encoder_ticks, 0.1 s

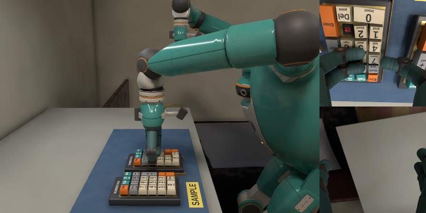R joints 125 69 -67 119 116 -98 -8, 392 -133 221, 0 0 -100, 0 100 0, 126, tips 0 -75 146, 12 74 147, -12 74 147. L joints 72 101 -55 112 -82 78 127, 432 416 44, 0 1 -100, -10 100 1, 20, tips 0 19 130, 12 -18 131, -12 -18 131. Torso joints 403. Camera 337 1071 349, 11 -96 -25, -99 -12 -1
3466,2832,1284,3404,3366,935,1952,126,0,-75,146,12,74,147,-12,74,147,2872,3200,1428,3319,1110,2940,3496,20,0,19,130,12,-18,131,-12,-18,131,403

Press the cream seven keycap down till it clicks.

3466,2832,1284,3404,3366,935,1952,126,0,-75,146,12,74,147,-12,74,147,2866,3212,1435,3304,1163,2921,3462,21,0,19,130,12,-18,131,-12,-18,131,403
